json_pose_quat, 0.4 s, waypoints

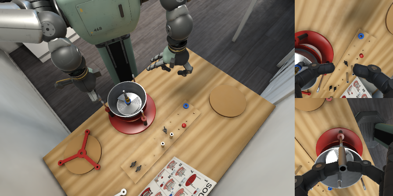R 382 -156 282, -5 0 -100, -100 -1 5, 9, tips 0 -16 129, 23 83 144, 0 11 131, -23 78 145. L 425 169 283, 1 0 -100, 68 73 0, 28, tips 0 23 129, 23 -102 129, 0 -22 130, -23 -102 129. Base. Camera 766 -39 873, -42 10 -90, 37 93 -7
{"right": {"position": [0.382, -0.156, 0.282], "rotation": [0.018, 0.711, -0.703, -0.017], "gripper": 0.009, "thumb": [0.000, -0.016, 0.129], "index": [0.023, 0.083, 0.144], "middle": [0.000, 0.011, 0.131], "ring": [-0.023, 0.078, 0.145]}, "left": {"position": [0.425, 0.169, 0.283], "rotation": [0.003, 0.367, 0.930, 0.001], "gripper": 0.028, "thumb": [0.000, 0.023, 0.129], "index": [0.023, -0.102, 0.129], "middle": [0.000, -0.022, 0.130], "ring": [-0.023, -0.102, 0.129]}, "base": [0.000, 0.000, 0.000]}

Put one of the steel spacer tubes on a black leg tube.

{"right": {"position": [0.382, -0.155, 0.271], "rotation": [0.019, 0.710, -0.703, -0.018], "gripper": 0.000, "thumb": [0.000, -0.010, 0.126], "index": [0.023, 0.088, 0.140], "middle": [0.000, 0.002, 0.126]}, "left": {"position": [0.426, 0.169, 0.282], "middle": [0.000, -0.023, 0.130]}}
